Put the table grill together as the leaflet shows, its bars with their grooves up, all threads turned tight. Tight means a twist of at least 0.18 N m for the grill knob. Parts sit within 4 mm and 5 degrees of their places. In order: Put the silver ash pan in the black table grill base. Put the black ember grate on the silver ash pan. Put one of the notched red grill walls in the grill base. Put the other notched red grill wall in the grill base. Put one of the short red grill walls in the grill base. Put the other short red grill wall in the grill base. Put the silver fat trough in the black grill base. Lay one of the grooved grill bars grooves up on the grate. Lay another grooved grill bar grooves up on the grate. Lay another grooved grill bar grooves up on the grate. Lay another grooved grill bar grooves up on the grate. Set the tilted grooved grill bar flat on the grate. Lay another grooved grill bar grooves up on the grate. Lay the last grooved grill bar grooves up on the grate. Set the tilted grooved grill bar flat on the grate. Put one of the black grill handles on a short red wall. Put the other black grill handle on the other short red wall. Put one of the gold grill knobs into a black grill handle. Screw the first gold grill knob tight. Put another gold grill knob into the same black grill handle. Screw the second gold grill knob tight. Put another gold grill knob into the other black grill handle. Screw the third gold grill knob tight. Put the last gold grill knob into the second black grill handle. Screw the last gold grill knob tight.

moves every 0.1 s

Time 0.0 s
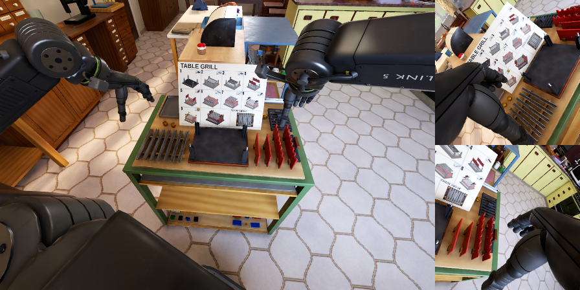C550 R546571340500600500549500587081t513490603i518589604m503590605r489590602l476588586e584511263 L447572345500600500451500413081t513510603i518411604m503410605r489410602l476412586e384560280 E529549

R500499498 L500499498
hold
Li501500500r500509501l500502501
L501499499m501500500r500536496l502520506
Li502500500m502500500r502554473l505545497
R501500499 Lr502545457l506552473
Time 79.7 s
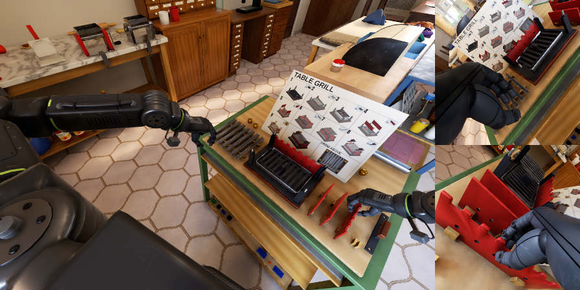C550 R613643304500600499433500574007t513530605i520549605m506550605r492534556l482533550e623568221 L491606344509599505411511456016t513475604i520447605m505446605r492466555l482467550e396553306 E529549

Rt500504500i500495500m500495500
Rt500505500i500495500m500495500
Rt500500499i500499500m500495500
R500500499t500505498i499498499m499499499
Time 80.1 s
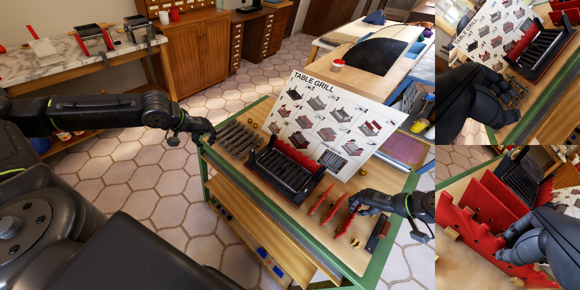C550 R613642304500600500433500574002t513531605i520545606m506545606r492534556l482533550e623568221 L491606344509599505411511456016t513475604i520447605m505446605r492466555l482467550e396553306 E529549

Rt501511496i499496498m499498498r500500498l501501499
Rt502516494i499494497m499496497l501500498
R500499499r500500497
R500498499t501513495i498493497m500494497l501500498
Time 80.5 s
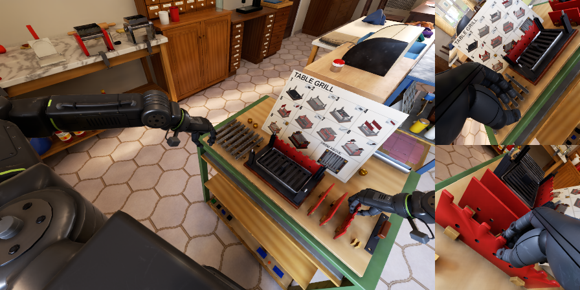C550 R613643303500600499433500574000t513533604i520546605m505546605r492534554l482533548e623568221 L491606344509599505411511456016t513475604i520447605m505446605r492466555l482467550e396553306 E529549

R500496499r500500498l501500498
R500493499r500500498
R499488499r500500498l500500498
R499477499
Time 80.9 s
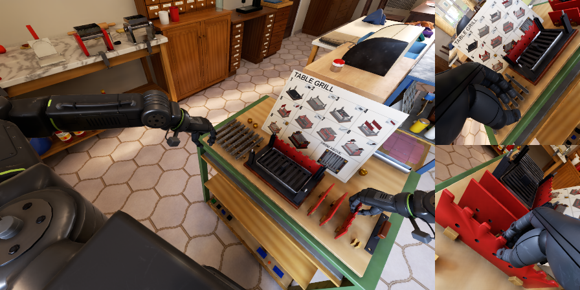C550 R613641303500600499433500574000t513533604i519546605m506546605r492533551l483533546e623567221 L491606344509599505411510456016t513475604i520447605m505446605r492466555l482467550e396553306 E529549

R499467499r500500498l500500498e504482496
R500457499
R499454499
R499453500m499494497r500501498l500501499
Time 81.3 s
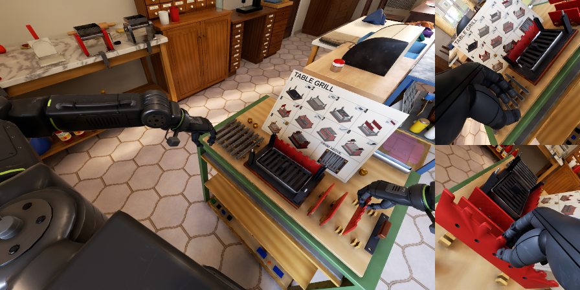C550 R613628303500600500433501574000t513533604i519546605m506546605r492533550l482533544e625560218 L491605344509599505411510456016t513475604i520447605m505446605r492466555l482467550e396553306 E529549

R497454501500502500500
R490457505500507500500
R481463509500513500500
R473475513500519500500e501482503
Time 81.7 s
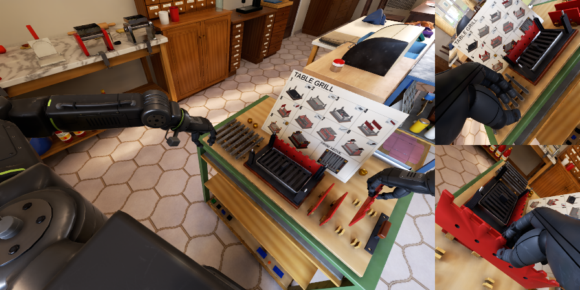C550 R610613305501600500438501579000t513533604i519546605m506546605r492534548l482534544e625555216 L491605344509599505411510456016t513475604i520447605m505446605r492466555l482467550e396553306 E529549

R470485515500522501500e499484508
R468492516501523501500
R468494517501523501500
R468494516501524500500
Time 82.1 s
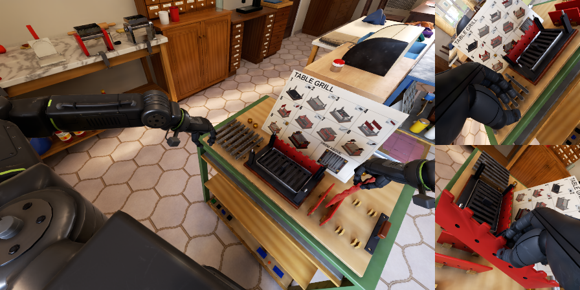C550 R600610311500600500462500593000t513533604i519546605m506546605r492534548l482534544e625549219 L491606344509599505411510456016t513475604i520447605m505446605r492466555l482467550e396553306 E529549

R467494516500524500500
R467494516500524500500
R468494516501524500500
R468494516501524500500
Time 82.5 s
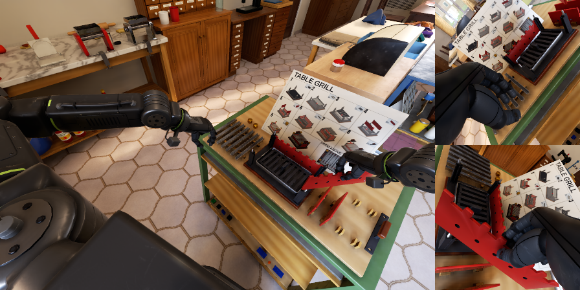C550 R588608317500600499490501600000t513533604i519546605m506546605r492534548l482534544e623547228 L491606344509599505411510456016t513475604i520447605m505446605r492466555l482467550e396553306 E529549

R468494516501524500500
R468494516501524500500e484498540
R468494516501524500500e481498542
R468494516500524500500e478497543
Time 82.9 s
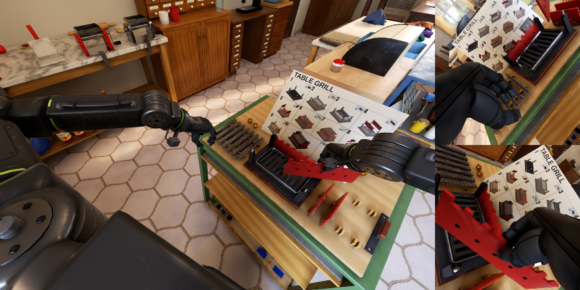C550 R577607323500600500519500598000t513533604i519546605m506546605r492534548l482534544e618547241 L491606344509599505411510456016t513475604i520447605m505446605r492466555l482467550e396553306 E529549

R468494516500524500500e474497544
R468494516500523500500e470488543
R468494516501523500500e464479543
R468494515501523500500e459474542
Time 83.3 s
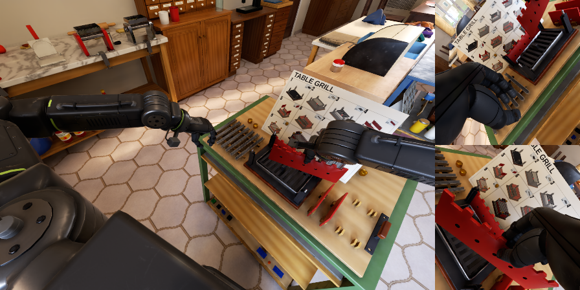C550 R566606329500600499546501589000t513533604i519546605m506546605r492534548l482534544e608543256 L491606344509599505411510456016t513475604i520447605m505446605r492466555l482467550e396553306 E529549

R468495515500524500500e454473540
R470503515500523500500e451479538
R473513513500521500500e450485534
R482524509501514499500e460496526
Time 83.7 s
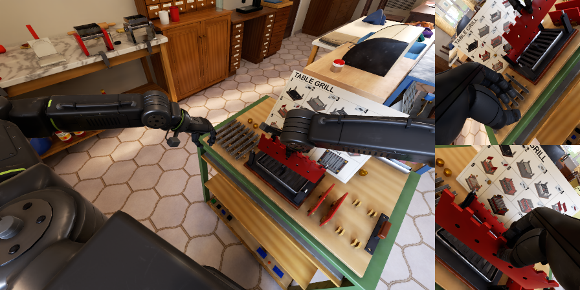C550 R555607335500600499569501572000t513533604i519546605m506546605r492534548l482534544e592535270 L491606344509599505411510456016t513475604i520447605m505446605r492466555l482467550e397553306 E529549

R491530504501507499500e475507517
R497524500e489511509
Re496508504
hold
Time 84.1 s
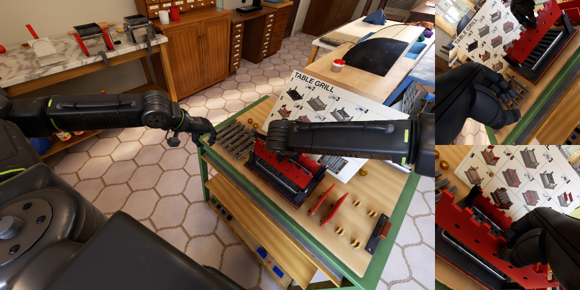C550 R553616336500600500574500567000t513533604i519546605m506546605r492534548l482534544e585537274 L491606344509599505411510456016t513475604i520447605m505446605r492466555l482467550e397553306 E529549

hold
hold
R501499497503501500500
R501500496506501499500
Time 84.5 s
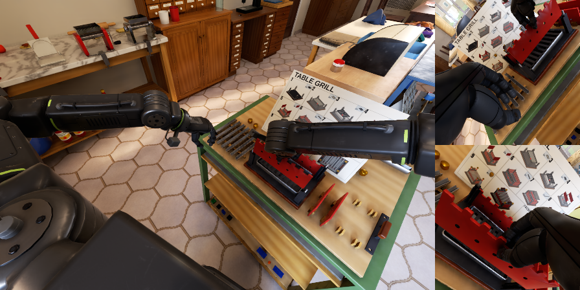C550 R553616336500600501574499567000t513533604i519546605m506546605r492534548l482534544e585537274 L491606344510599505411511456016t513475604i520447605m505446605r492466555l482467550e397553306 E529549

R501502496506501499500
R501503497t500512496i499493498m499493496r500501499l500501499
R501504498
R500503499
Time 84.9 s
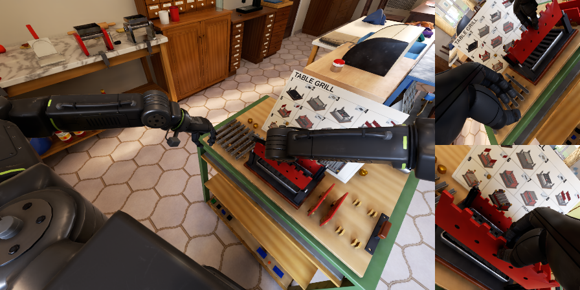C550 R553617335501600506574495567000t512533604i520545606m505545605r492535547l482535543e586538274 L491606344509599505411511456016t513475604i520447605m505446605r492466555l482467550e397553306 E529549

R500503498
R501503498t501513495r499501500
R502502497
R502501496
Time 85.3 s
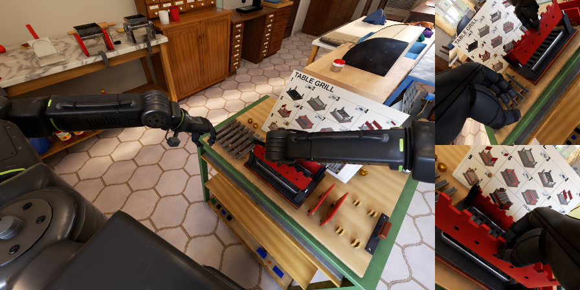C550 R553619335501600506574495567000t512533604i520545606m505545605r491536547l482535543e586539274 L491606344509599505411511456016t513475604i520447605m505446605r492466555l482467550e397553306 E529549

R501501497499500500500
R500501498499500499500
R500502500498500498500
R499502500498500498500
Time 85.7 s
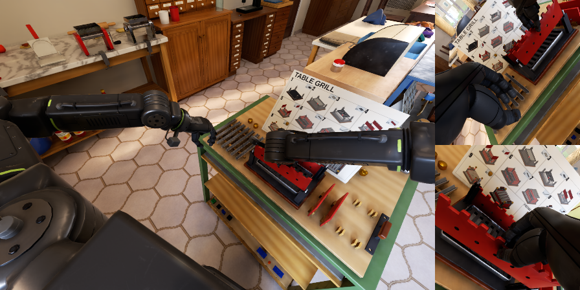C550 R553620335502600504574495567000t512533604i520545606m505545605r491536547l482535543e586540274 L491606344510599505411511456016t513475604i520447605m505446605r492466555l482467550e397553306 E529549

hold
R500500499499500499500
hold
hold
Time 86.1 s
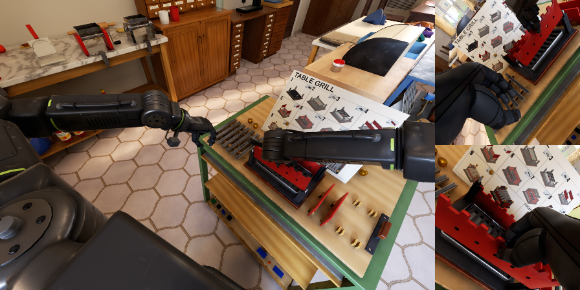C550 R553620335504600503574495567000t512533604i520545606m505545605r491536547l482535543e584540275 L491606344509599505411511456016t513475604i520447605m505446605r492466555l482467550e397553306 E529549

hold
R501493498
R501486498e501491498
R500481498e501487497
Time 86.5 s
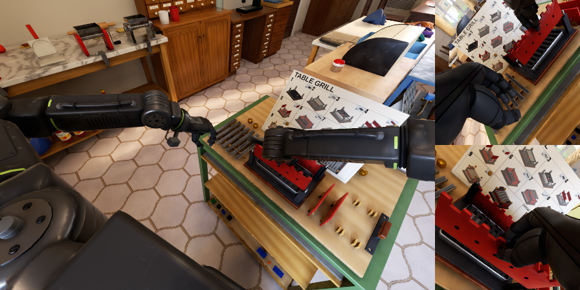C550 R553618335504600503574495567000t512533604i520545606m505545605r491536547l482535543e584539275 L491606344509599505411511456016t513475604i520447605m505446605r492466555l482467550e397553306 E529549

R500481498e500489498
R500487498e501493498
R500492499e500496499
Re499499500
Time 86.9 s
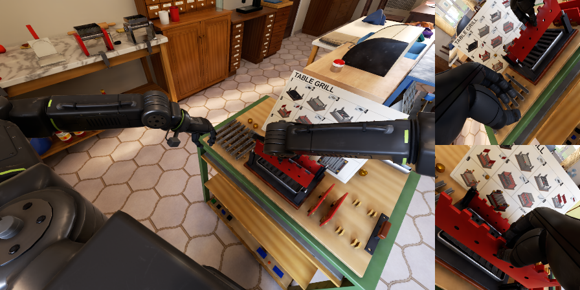C550 R553614335504600503574495567000t512533604i520545606m505545605r491536547l482535543e585536274 L491606344509599505411511456016t513475604i520447605m505446605r492466555l482467550e397553306 E529549

hold
hold
R500503499
R500507500500501501500
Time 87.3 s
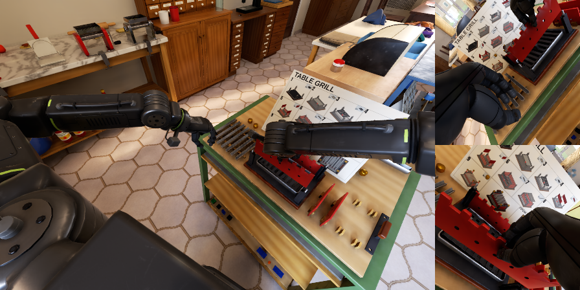C550 R553615336504600502574495567000t512533604i520545606m505545605r491536547l482535543e585536274 L491605344510599505411511456016t513475604i520447605m505446605r492466555l482467550e397553306 E529549

R500509500
R500506500
R500504499
R500503498
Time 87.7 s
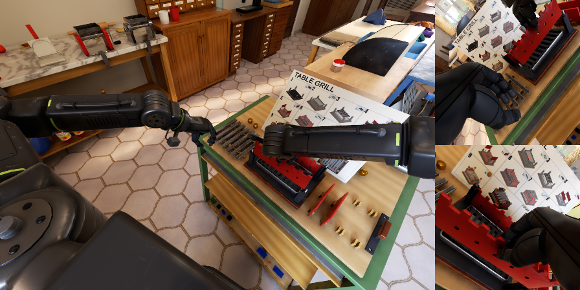C550 R553617336503600502575496566000t512533604i520545606m505545605r491536547l482535543e584538275 L491606344509599505411511456016t513475604i520447605m505446605r492466555l482467550e397553306 E529549

R500503498i499493497m500494497
R500503499
R500502500
R499501501
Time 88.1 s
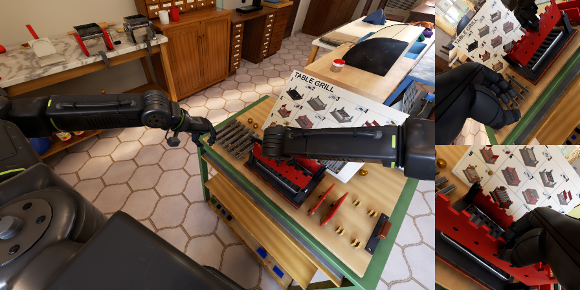C550 R553619336503600502575496566000t512533604i520544605m506546605r491536547l482535543e584540275 L491606344509599505411511456016t513475604i520447605m505446605r492466555l482467550e397553306 E529549

R499501500501500500500
R499502499502500501500
R500503498502500502500
R501503497502500503500t503513495
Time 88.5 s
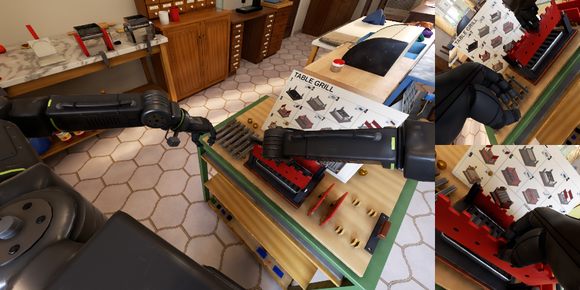C550 R553620336502600504575496566000t511533604i520544605m506545604r491536547l482535543e584540275 L491606344510599505411511456016t513475604i520447605m505446605r492466555l482467550e397553306 E529549

hold
hold
hold
R500499499
R500495499
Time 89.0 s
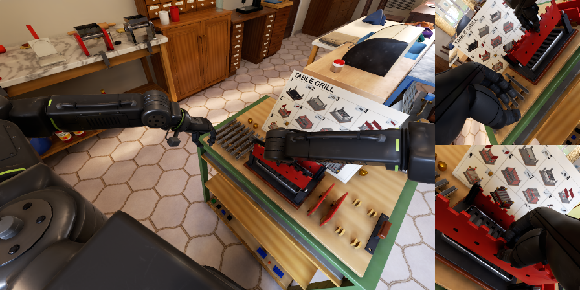C550 R553620336501600505575496566000t512533604i520544605m506545604r491536547l482535543e586540275 L491606344509599505411511456016t513475604i520447605m505446605r492466555l482467550e397553306 E529549

R500492499e498493500
R500490498
Rt503513495
hold
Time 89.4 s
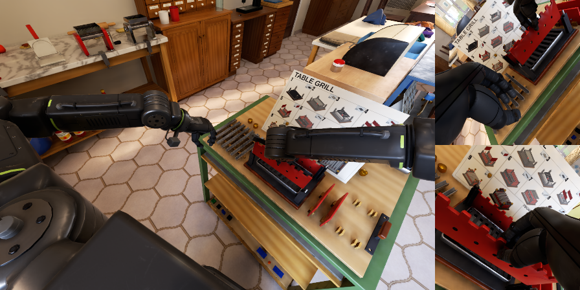C550 R553618336501600505575496566000t512532604i520544605m506546605r491536547l482535543e585538274 L491606344510599505411511456016t513475604i520447605m505446605r492466555l482467550e397553306 E529549

hold
R501498499
hold
hold
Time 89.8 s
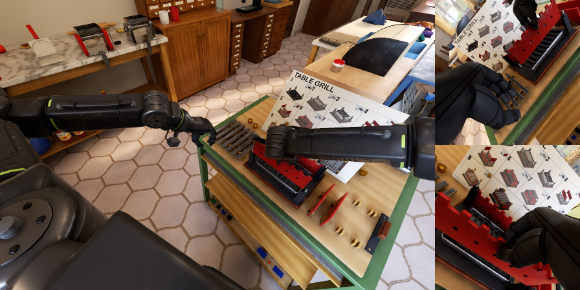C550 R553617336500600505575497566000t512532604i520544605m506546605r491536547l482535543e585538274 L491606344509599505411511456016t513475604i520447605m505446605r492466555l482467550e397553306 E529549

hold
hold
R501498498
hold
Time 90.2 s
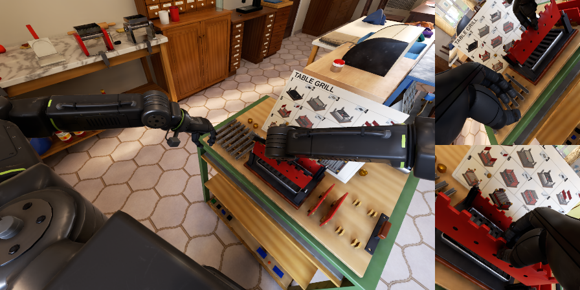C550 R553617336500600505575497566000t512532604i520544605m506546605r491536547l482535543e586538274 L491606344509599505411511456016t513475604i520447605m505446605r492466555l482467550e397553306 E529549

hold
hold
R501497498502502500500t504513495
R501496497502504501500
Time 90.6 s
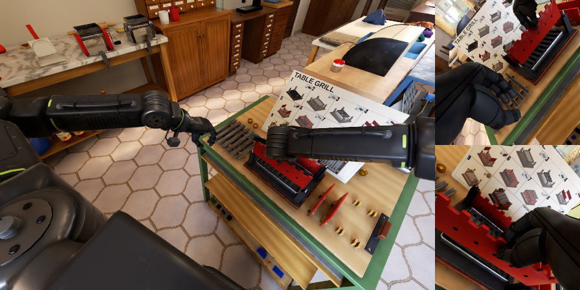C550 R553617336501600505575496566000t513532604i520544605m506546605r491536547l482535543e586538274 L491606344509599505411511456016t513475604i520447605m505446605r492466555l482467550e397553306 E529549

R501498497502504501500
R500501498
R500503498
R500503498
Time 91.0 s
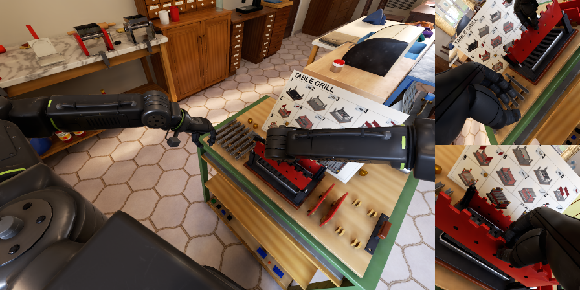C550 R553618336500600507578496563000t513532604i521545605m506545605r491536547l482535543e586539274 L491606344509599505411511456016t513475604i520447605m505446605r492466555l482467550e397553306 E529549

R501503498
R501503498
R502502497
R502501497
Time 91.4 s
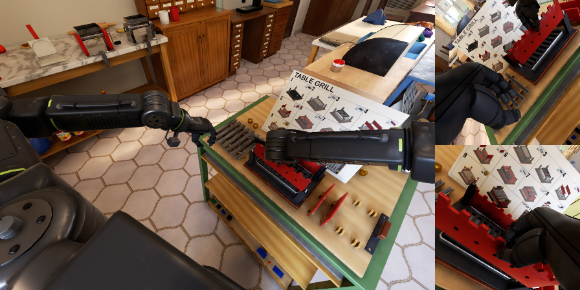C550 R553619335500600507578496563000t513532604i521545605m506545605r491536547l482535543e586540274 L491606344509599505411511456016t513475604i520447605m505446605r492466555l482467550e397553306 E529549

R502501497
R501501498499500499500
R500502499498500498500
R499503500497500498500
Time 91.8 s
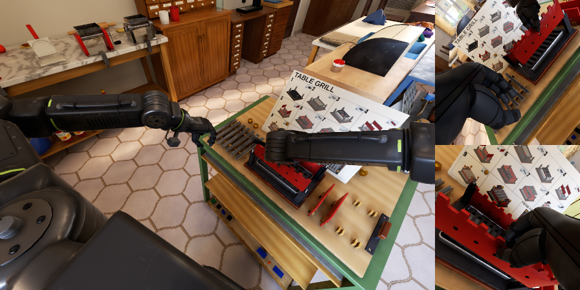C550 R554620335501600506578496563000t514533604i521545605m506545605r491536547l482535543e586540274 L491606344510599505411511456016t513475604i520447605m505446605r492466555l482467550e397553306 E529549

hold
hold
hold
R500499499
